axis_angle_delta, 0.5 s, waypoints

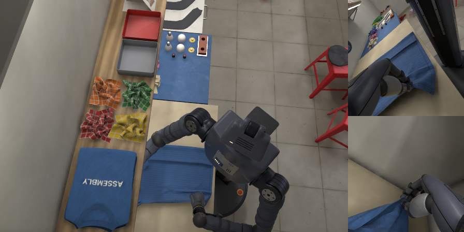R 631 -243 103, 22 14 -97, 81 53 26, 0, tips 15 43 121, 22 57 125, 4 58 124, -13 53 122, -28 55 110. L 270 18 72, -6 -6 -100, 73 68 -8, 0, tips 14 -41 126, 22 -51 126, 4 -50 127, -13 -47 122, -28 -49 109. Base. Camera 541 49 1784, -29 -27 -92, -70 72 1

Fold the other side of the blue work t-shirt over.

right position: -2.1 -1.7 0.1; rotation: -0.67 0.74 -0.01 0.7; thumb: 0.2 1.2 -0.5; index: -0.1 -1.1 -0.4; middle: 0.0 -0.3 -0.1; ring: 0.0 0.0 0.0; little: 0.0 0.1 0.0
left position: -0.7 -0.5 0.3; rotation: 0.75 -0.37 -0.55 0.9; thumb: 0.4 -2.8 -1.2; index: -0.2 1.5 -0.7; middle: 0.1 0.9 -0.5; ring: 0.0 0.0 0.0; little: 0.0 -0.1 0.0
base: 0.0 0.0 0.0
